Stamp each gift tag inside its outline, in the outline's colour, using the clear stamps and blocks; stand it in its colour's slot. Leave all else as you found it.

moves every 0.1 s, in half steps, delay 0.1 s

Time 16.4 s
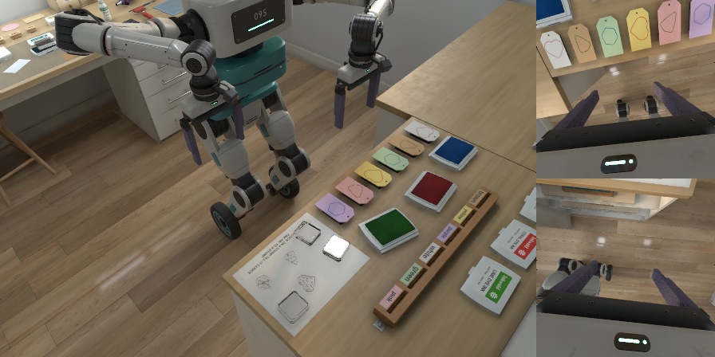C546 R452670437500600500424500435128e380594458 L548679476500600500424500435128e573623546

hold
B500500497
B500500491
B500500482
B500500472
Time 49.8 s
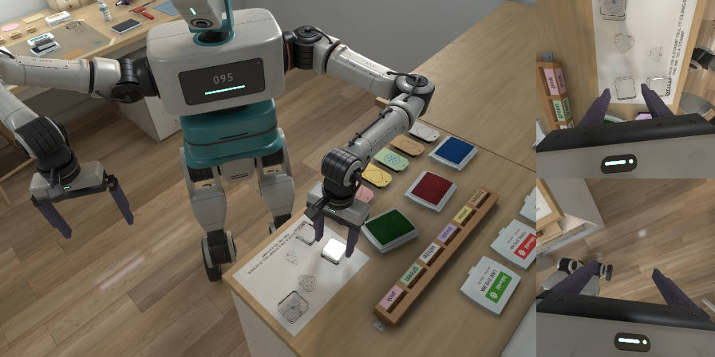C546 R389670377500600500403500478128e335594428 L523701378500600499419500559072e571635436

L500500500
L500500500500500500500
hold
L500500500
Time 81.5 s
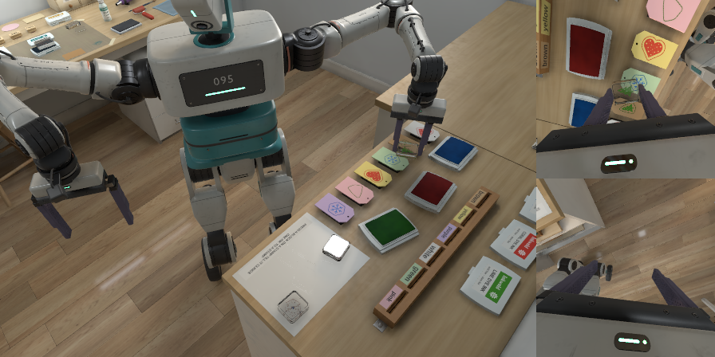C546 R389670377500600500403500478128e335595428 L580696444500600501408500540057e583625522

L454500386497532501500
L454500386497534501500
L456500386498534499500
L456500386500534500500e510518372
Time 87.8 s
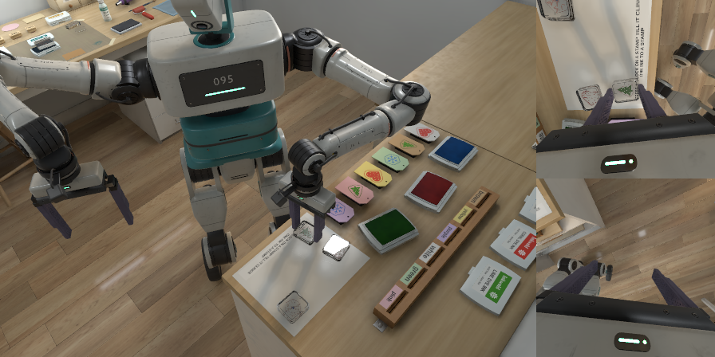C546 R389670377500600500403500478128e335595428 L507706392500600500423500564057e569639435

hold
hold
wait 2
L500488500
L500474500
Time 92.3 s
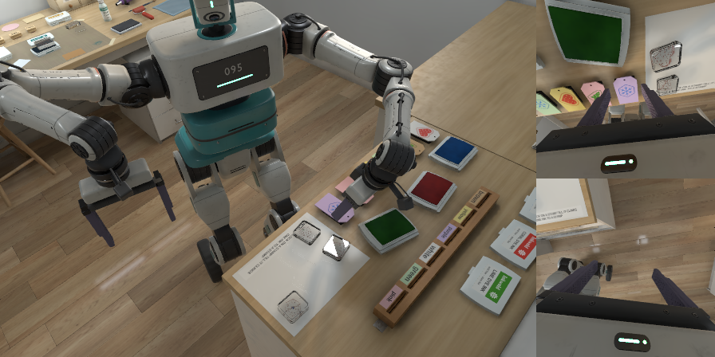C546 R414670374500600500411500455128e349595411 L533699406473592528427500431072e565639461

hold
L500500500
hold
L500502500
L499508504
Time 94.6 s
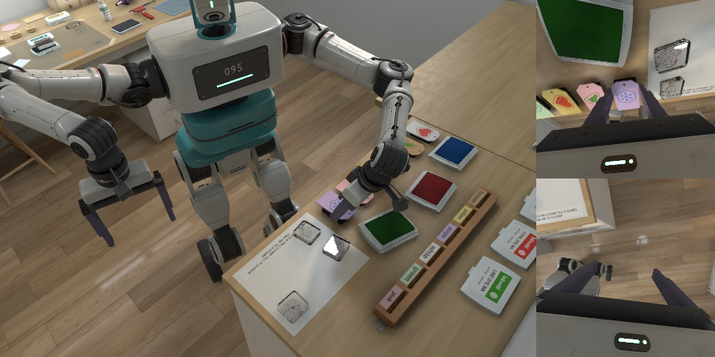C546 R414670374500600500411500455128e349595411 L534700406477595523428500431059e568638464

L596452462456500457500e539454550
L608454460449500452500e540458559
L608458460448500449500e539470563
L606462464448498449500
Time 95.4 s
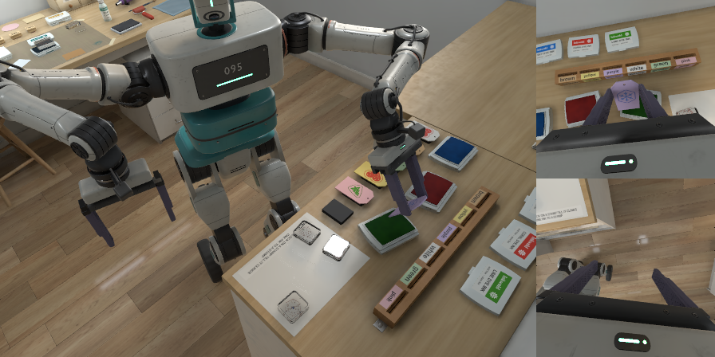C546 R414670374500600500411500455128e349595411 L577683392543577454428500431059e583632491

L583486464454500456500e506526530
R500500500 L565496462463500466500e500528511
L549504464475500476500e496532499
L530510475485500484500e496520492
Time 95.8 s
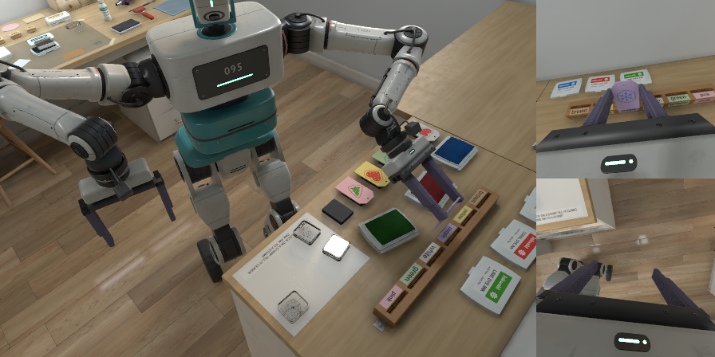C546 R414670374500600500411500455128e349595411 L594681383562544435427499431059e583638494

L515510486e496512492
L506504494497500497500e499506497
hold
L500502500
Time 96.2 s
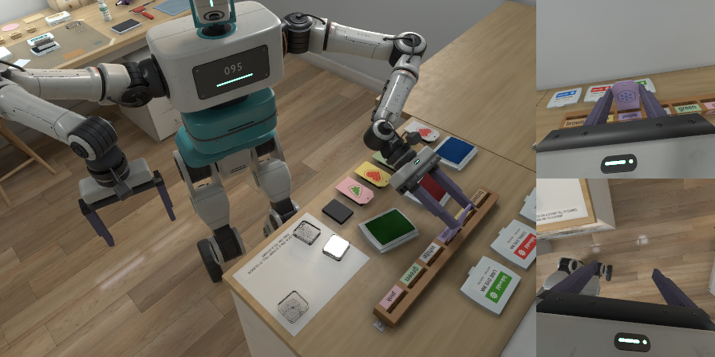C546 R414670374500600500411500455128e349595411 L596682381563538433427500431059e583640494

hold
hold
L500506500
L501512498
L501518498
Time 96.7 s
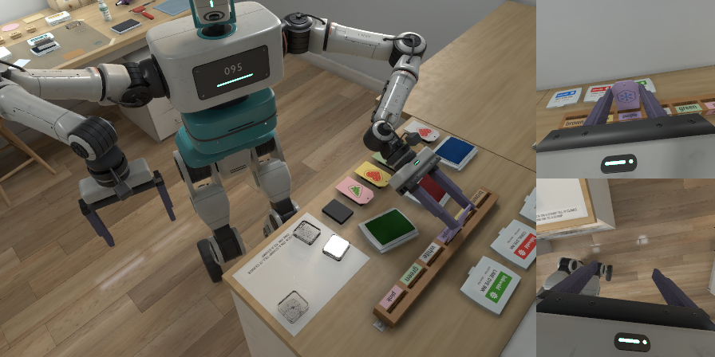C546 R414670374500600500411500455128e349595411 L596683381563539433427500431059e583640493

L500522500
L502524501
L502524501
L500518500
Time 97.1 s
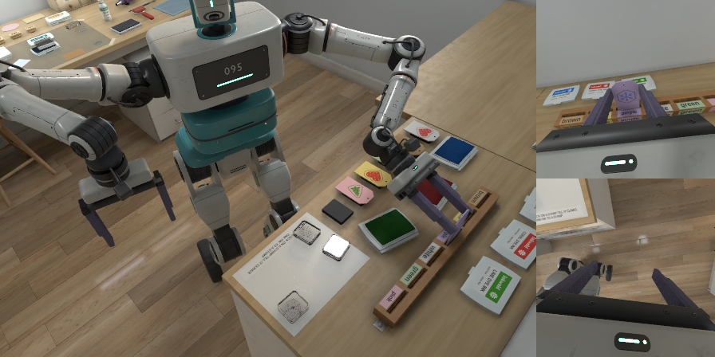C546 R414670374500600500411500455128e349595411 L596688381563539433427500431060e582643493

L498510499
hold
L500502500
hold
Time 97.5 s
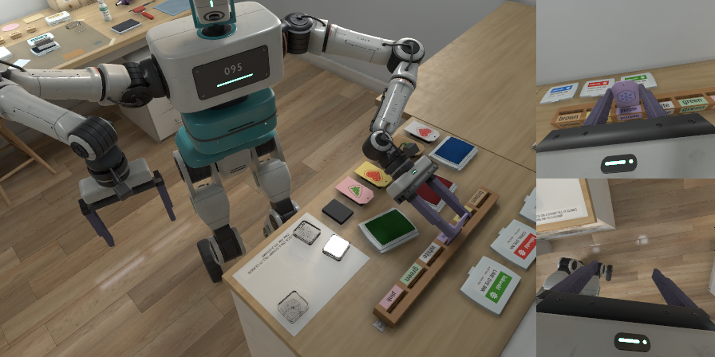C546 R414670374500600500411500455128e349595411 L596690381563539433427500431059e582643493

hold
L500500500500500500510
L500500500500500500506
hold
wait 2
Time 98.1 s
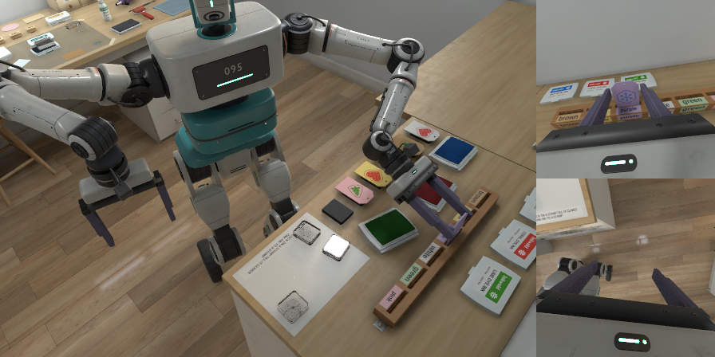C546 R414670374500600500411500455128e349595411 L596690381563539433427500431065e582643493

hold
hold
hold
hold
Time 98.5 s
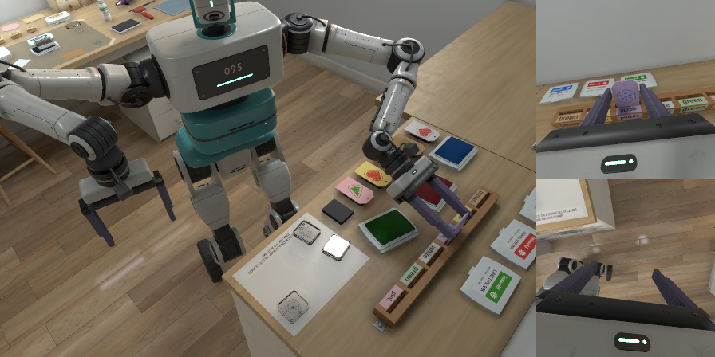C546 R414670374500600500411500455128e349595411 L596690381563539433427500431065e582643493

L499500502
L494496506
L486492514
L475484527502498501500
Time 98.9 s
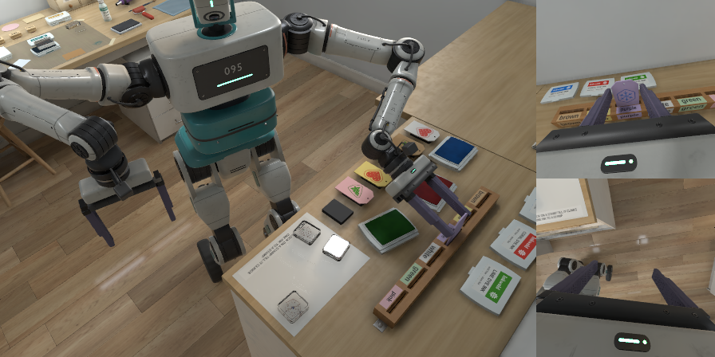C546 R414670374500600500411500455128e349595411 L594689382563539433427500431065e582643494

L468482537503498503500
L462486546509500510500e508480524
L464498553520500520500e510466525
L467510556533500531500
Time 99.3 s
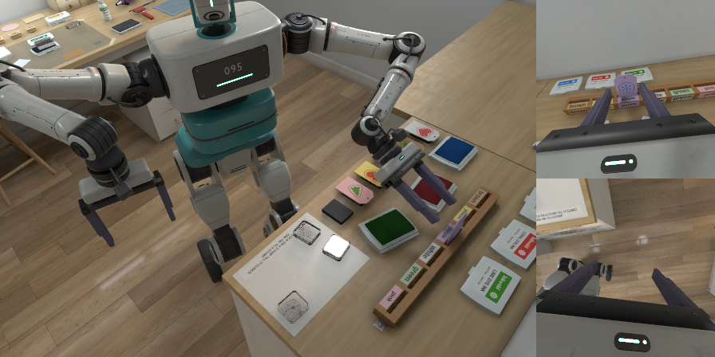C546 R414670374500600500411500455128e349595411 L586687394559552438428499431065e584639498

L470522561543500541503
L468524565547500547500
L466524566551500548504
L466524566551500548500
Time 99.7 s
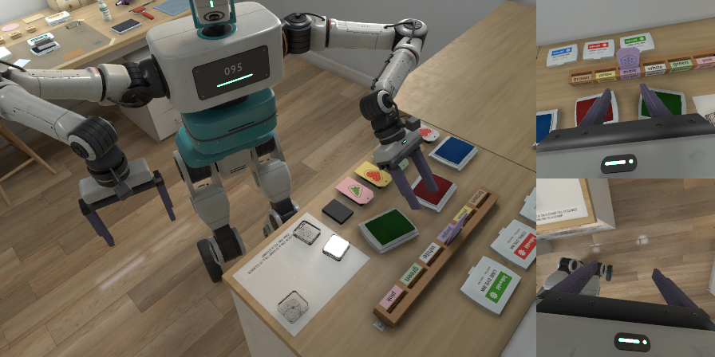C546 R414670374500600500411500455128e349595411 L580691406539583459428500431069e585633502

L464522566551500548500
L463518567551500548500
L462514569551500548500e497490473
L462512569551500548503
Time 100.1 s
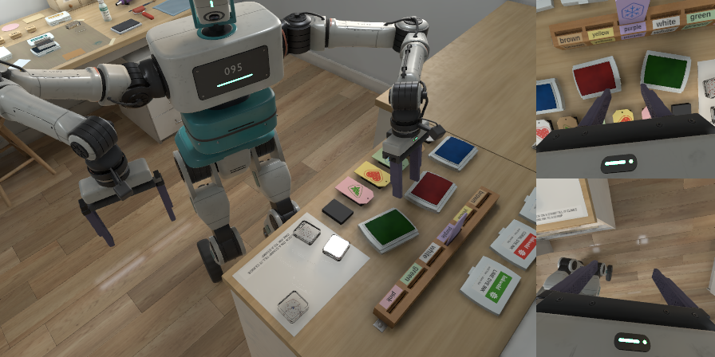C546 R414670374500600500411500455128e349595411 L571696423501600499428500431073e584630498

L463512567549500547500
L466514558541500540500
L472516547532500530500
L483516530519500518500
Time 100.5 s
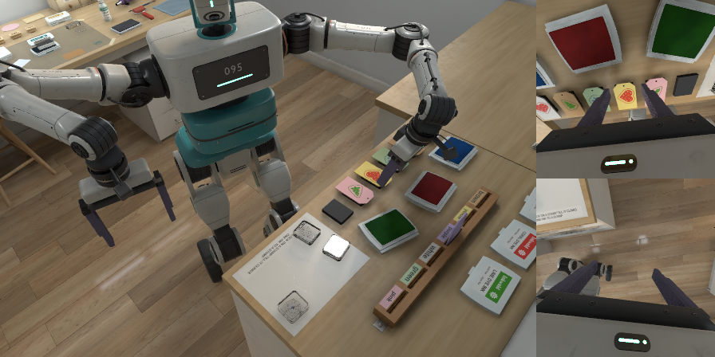C546 R414670374500600500411500455128e349595411 L564699434474593526428499431072e583633493

L490514516508500507500
L495508507
hold
hold
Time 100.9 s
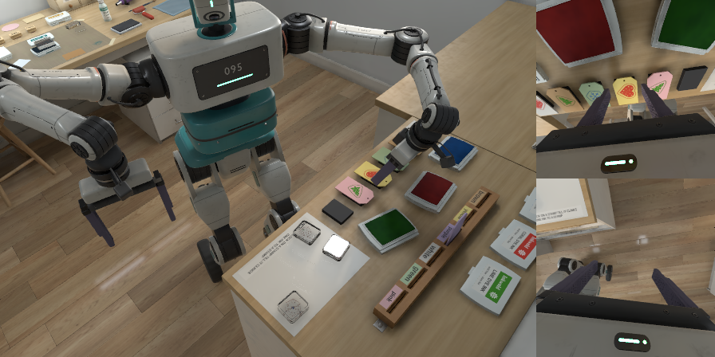C546 R414670374500600500411500455128e349595411 L564700436473592528428499431072e583634492

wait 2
L499508502
L497516503502500501497
L494522506
L491526507
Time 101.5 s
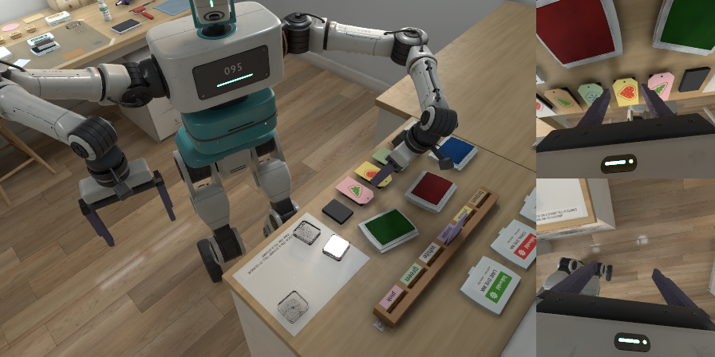C546 R414670374500600500411500455128e349595411 L563704437473592528428500431070e583636492

L493522508
L496516505
hold
hold
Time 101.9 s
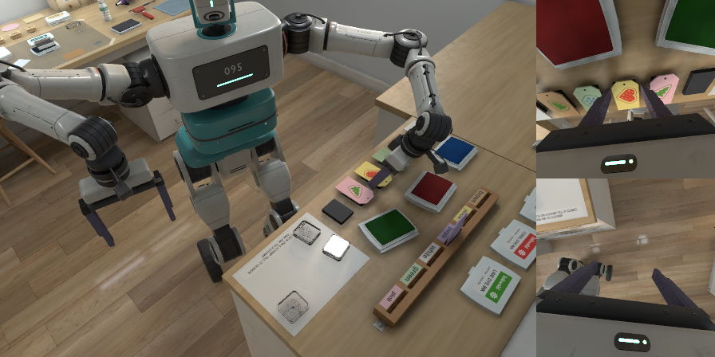C546 R414670374500600500411500455128e349595411 L562706437473592528428500431069e583637493

L500500500500500500486
hold
hold
hold
L500500500500500500496
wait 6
L500490500
L503476497499500497500
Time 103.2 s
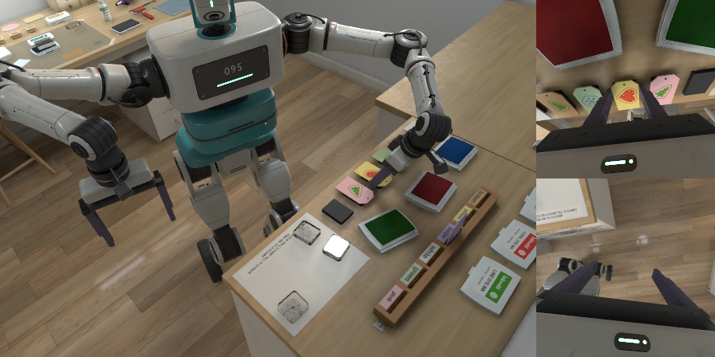C546 R414670374500600500411500455128e349595411 L562706438473592528428500431059e583637493

L515460486491500490500
L532452471481500482500
L553450453468500470500
L571452438455500459500e509468535
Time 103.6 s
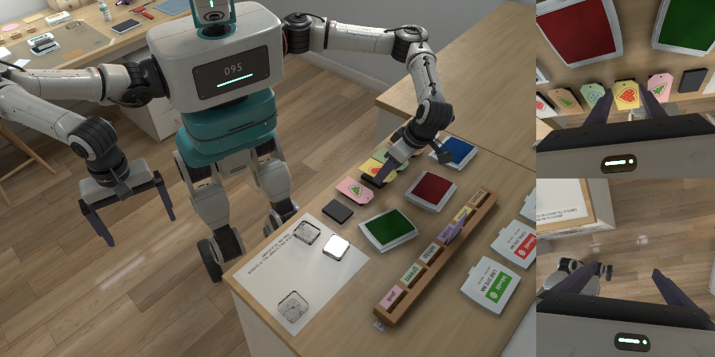C546 R414670374500600500411500455128e349595411 L569696432486598515428500431059e584632496

L578454430449500452500e508470543
L580456431448498449500
L577462434446500449500
L572462436446500449500
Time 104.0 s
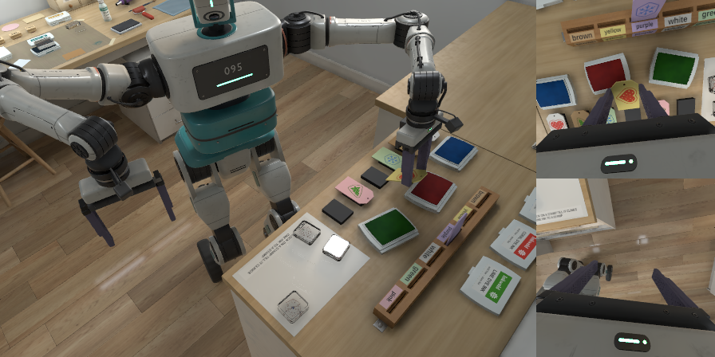C546 R414670374500600500411500455128e349595411 L586687417523595477428500430059e585628506

L570468442446500449500
L567472443446500449500
L565480445449500452500
L560486445454500456500
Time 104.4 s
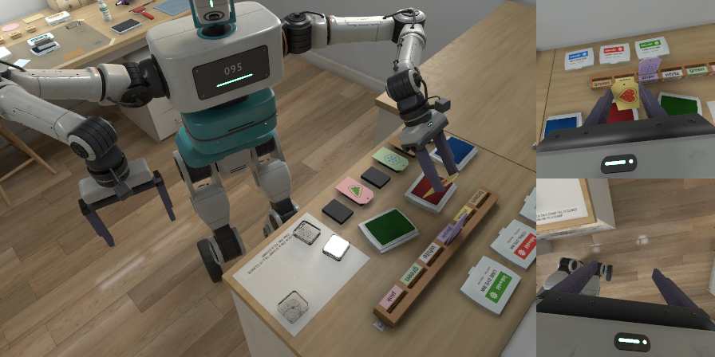C546 R414670374500600500411500455128e349595411 L600681404553565445428500430059e586633513

L552498449463500466500
L543508458475500474500
L529512472486500485500e499512485
L515512486494500494500
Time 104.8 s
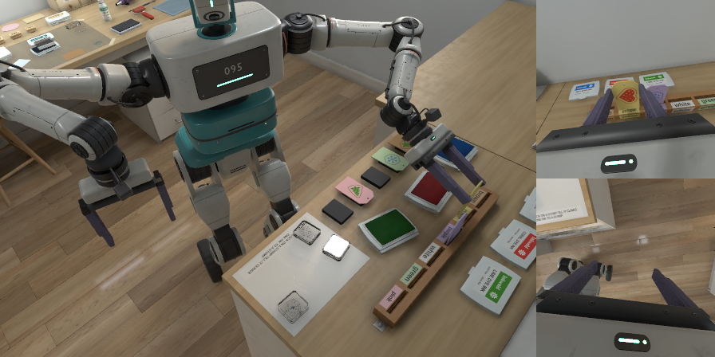C546 R414670374500600500411500455128e349595411 L609681396563542435428500431059e585638511

L506506496497500497500
L502506501
hold
hold
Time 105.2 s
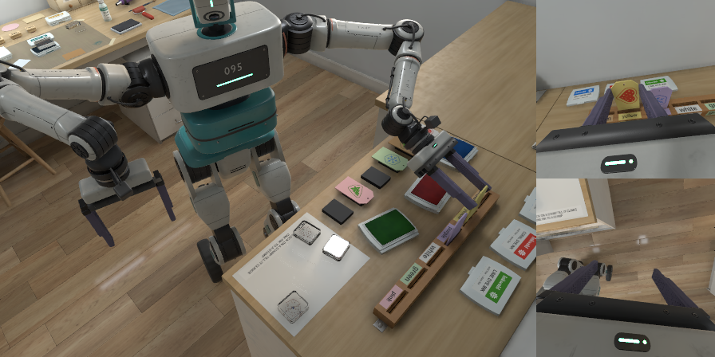C546 R414670374500600500411500455128e349595411 L610682395564539434428500431059e585638510

L500506500
L500510500
L500518500
L500524500
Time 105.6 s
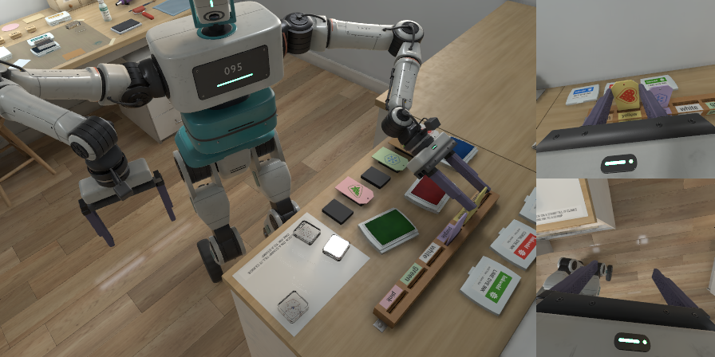C546 R414670374500600500411500455128e349595411 L610685395564539434428500431059e585639510

L501526503
L502524501
L500518500
L500512500
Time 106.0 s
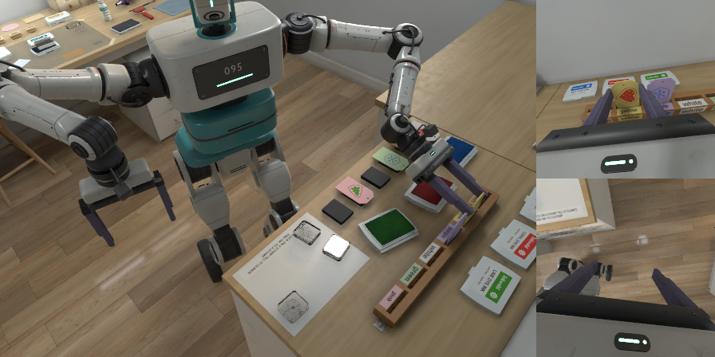C546 R414670374500600500411500455128e349595411 L610690395564539434428500431059e585641509

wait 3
L500500500500500500510
L500500500500500500506
hold
hold
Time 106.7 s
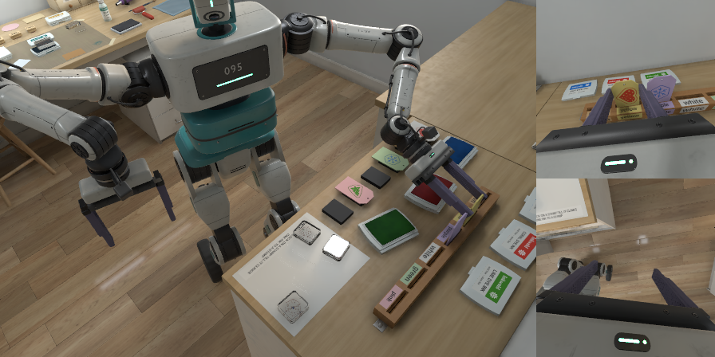C546 R414670374500600500411500455128e349595411 L610690395564539434428500431070e585642509

hold
hold
hold
hold
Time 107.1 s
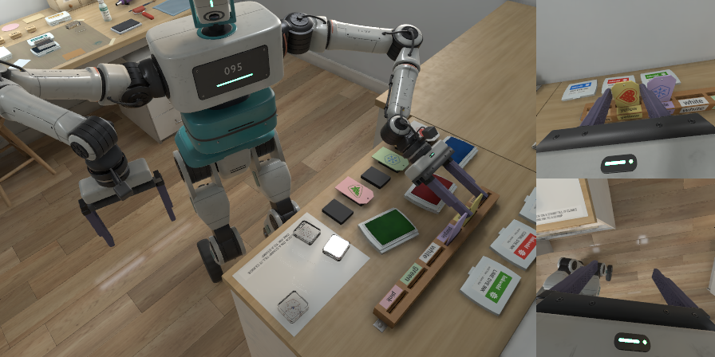C546 R414670374500600500411500455128e349595411 L610690395564539434428500431065e585642509

hold
L497500501
L494496506
L486492514
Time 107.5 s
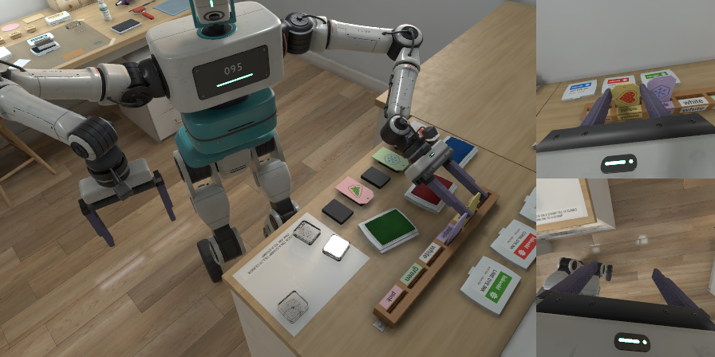C546 R414670374500600500411500455128e349595411 L609690395564539434428500431065e585641510

L475484527
L467482539503500503500
L468488552511500510500
L476496561520500520500
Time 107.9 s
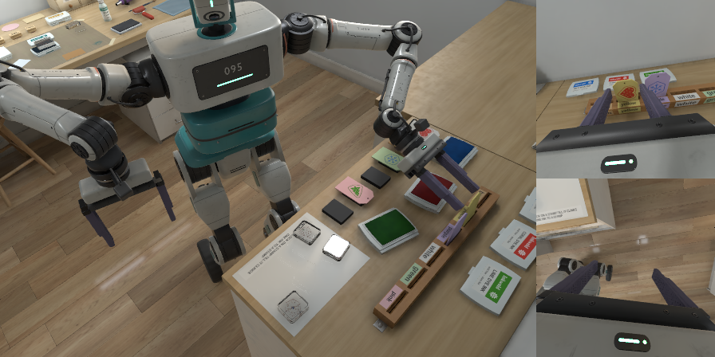C546 R414670374500600500411500455128e349595411 L604687402563542434428500431065e585639516

L484508573532500530500
L490520581543500541503
L492526586547500547500
L494526589549500547504
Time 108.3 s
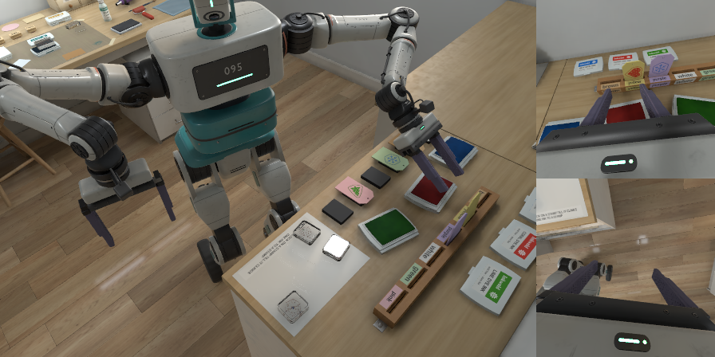C546 R414670374500600500411500455128e349595411 L600690421546575452428500431065e584633526

L493524591551500548500
L490520592550500550505e504484489
L488518593550500550500e506486479
L488516593551500548500
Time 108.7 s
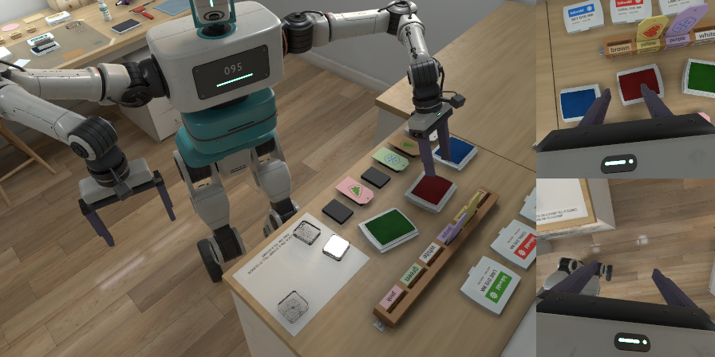C546 R414670374500600500411500455128e349594411 L599694438518596480428499431070e584629526

L490514594551500548500
L491510590550500545500
L489512577542500538500
L488516562532500529500
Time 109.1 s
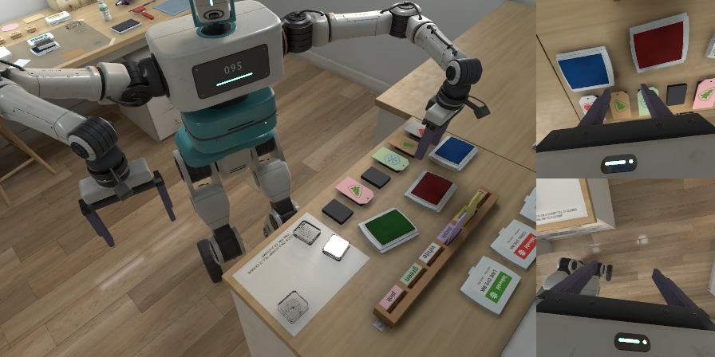C546 R414670374500600500411500455128e349594411 L596697458484597516428499431070e585631518

L492518540521500518500
L497514520510500508500
L499508508
hold
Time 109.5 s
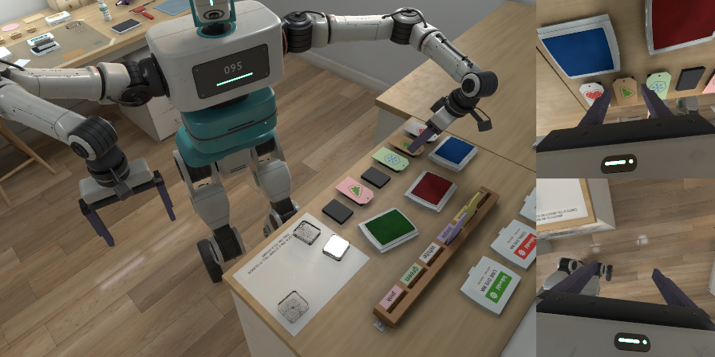C546 R414670374500600500411500455128e349594411 L595700465472592528428499431070e586632516

hold
L500500500
hold
L498504499
L497512501
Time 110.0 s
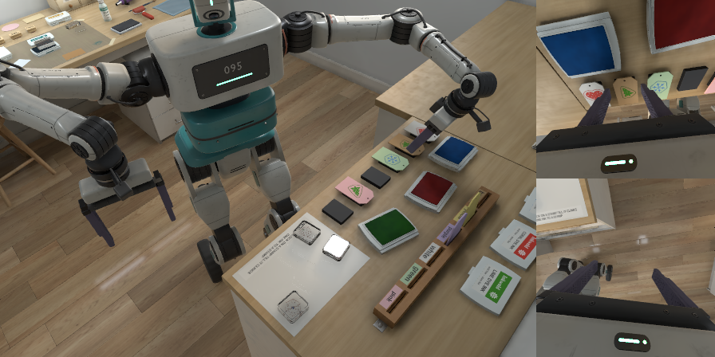C546 R414670374500600500411500455128e349594411 L595700465473592528428500431070e586632516

L494520506
L493524508
L493524508
L494518504
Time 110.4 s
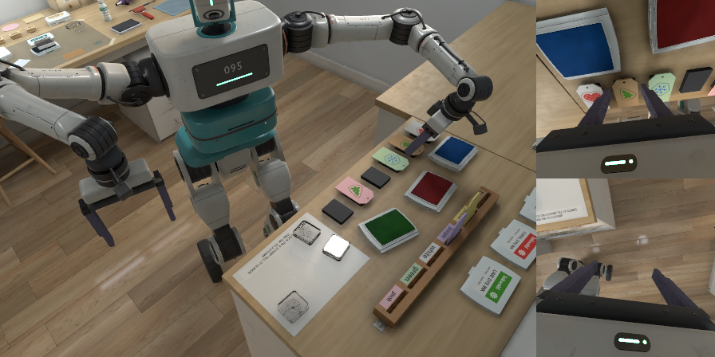C546 R414670374500600500411500455128e349594411 L593704467473592528428500431070e585633518

L497512503
hold
hold
L500498500500500500485
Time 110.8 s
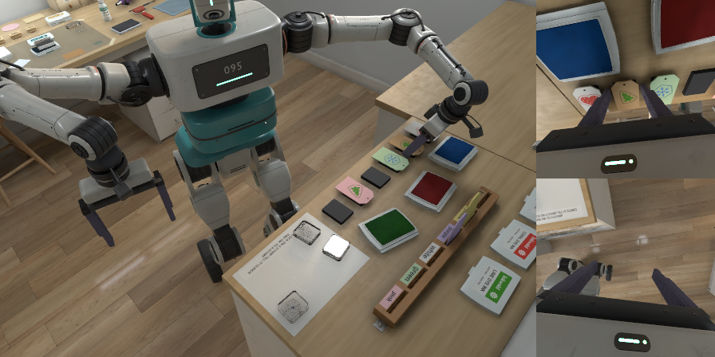C546 R414670374500600500411500455128e349594411 L593707467473592528428500431070e585634518

hold
L500500500
hold
hold
hold
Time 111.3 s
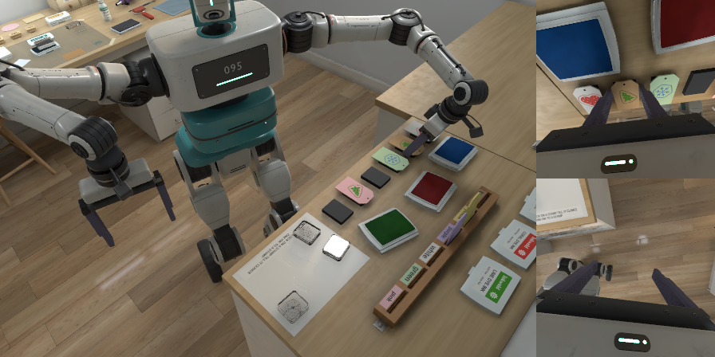C546 R414670374500600500411500455128e349594411 L593706467473592528428500431059e585634518

L500500500500500500496
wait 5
L500490500
L501478496499500497500
L509462482491500490500
L520450462483500483500
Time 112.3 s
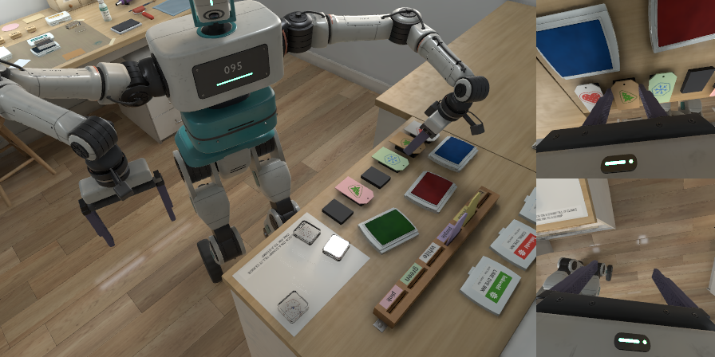C546 R414670374500600500411500455128e349594411 L594700465477595523428500431059e585632519

L536448436468500470500
Re502500501 L546454414457500459500e496480528
L550456403449500452500
L548456400446500449500
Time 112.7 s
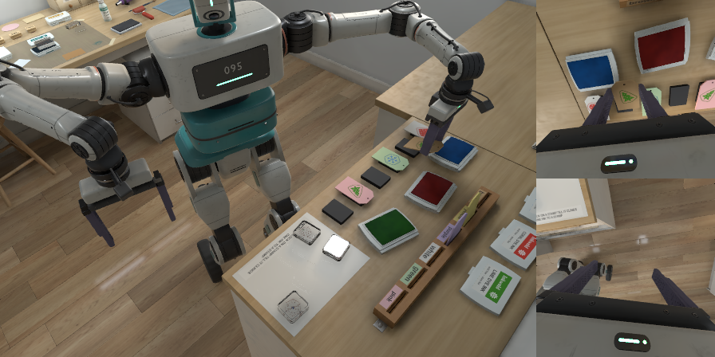C546 R414670374500600500411500455128e349594411 L604690446509599492428500431059e585629524

L545460404446498449500
L543464409446500449500
L540468412446500449500
L537472415446500449500
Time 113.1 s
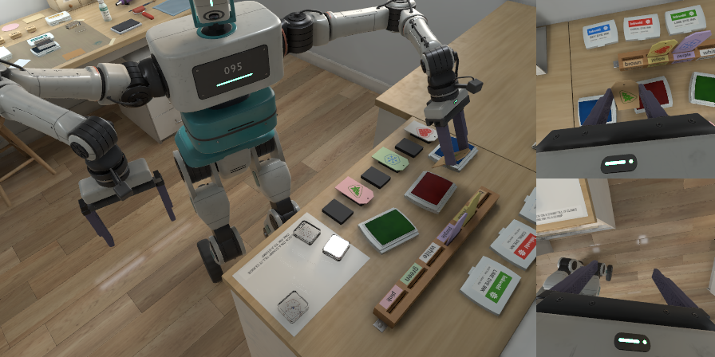C546 R414670374500600500411500455128e349594411 L613682426544578456429500430059e583630531

L538480418449500452500
L538488424454502456500
L537500437463502466500
L537510451473502475500
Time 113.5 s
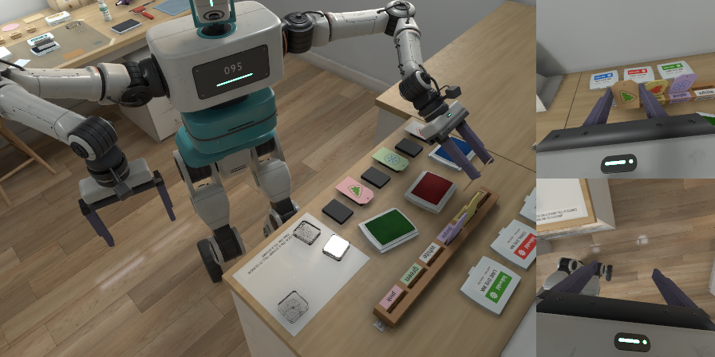C546 R414670374500600500411500455128e349594411 L621680411562546436428500431059e584634529

L525514471484500486500e504510476
L514514486494500494500
hold
L502506501
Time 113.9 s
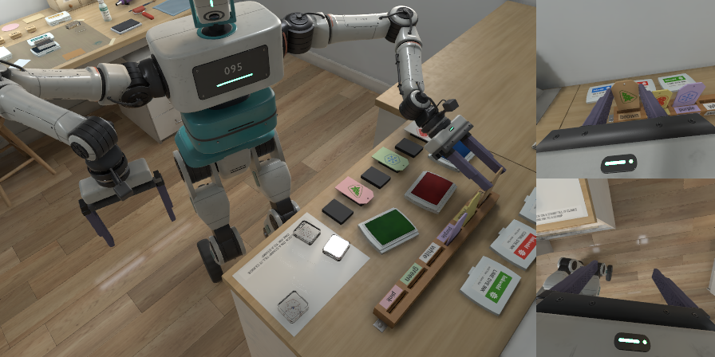C546 R414670374500600500411500455128e349594411 L624682408563539433428500431059e584635526

hold
hold
L502506501
L502512501499500497500
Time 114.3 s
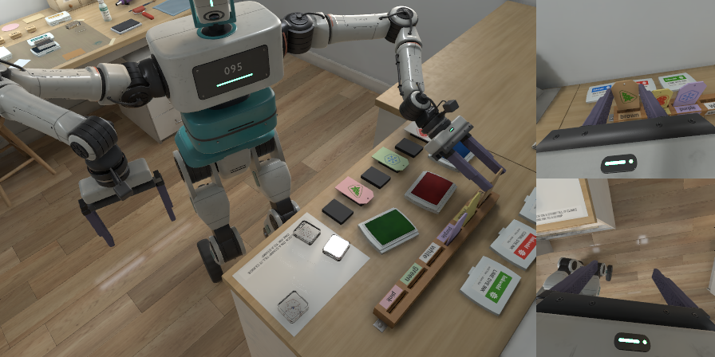C546 R414670374500600500411500455128e349594411 L624682408563540434428500431059e584635525

L499518502
L499524502
L500526500
L500524500
